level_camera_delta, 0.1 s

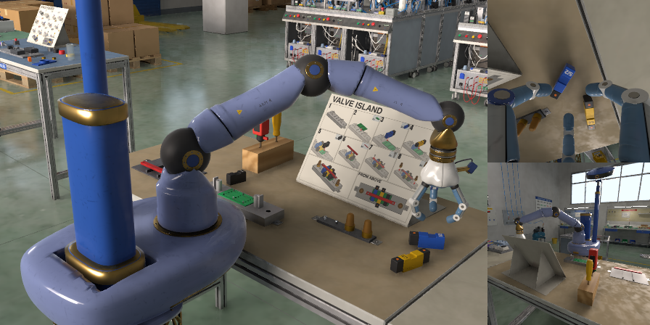R 469 625 1267, 1 100 0, -19 0 -98, 57, tips 0 -37 139, 32 18 138, -32 18 138. Base. Camera 716, 0 36 93, 100 0 0

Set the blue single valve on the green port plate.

R500501500500500500501t500499499i500500500m500500500 B500500500
